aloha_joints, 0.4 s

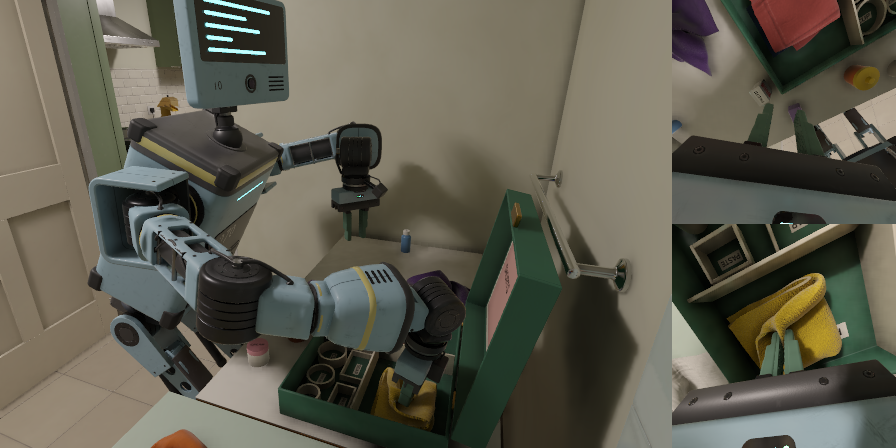R joints 114 44 -97 72 -82 86 -132, 574 -330 844, -16 7 -98, 35 93 1, 4. L joints 130 16 -87 102 -77 93 32, 432 10 1014, 0 0 -100, -82 -58 0, 30. Torso joints 396. Base. Camera 546 -884 1389, -17 92 -36, 98 18 0
[2.270, 0.278, -1.527, 1.787, -1.348, 1.625, 0.566, 0.27, 1.982, 0.763, -1.695, 1.251, -1.429, 1.499, -2.306, 0.04, 0.396, 0.000, 0.000, 0.000]

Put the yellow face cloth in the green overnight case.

[2.270, 0.278, -1.526, 1.788, -1.348, 1.625, 0.566, 0.27, 2.005, 0.787, -1.692, 1.303, -1.451, 1.500, -2.293, 0.02, 0.396, 0.000, 0.000, 0.000]
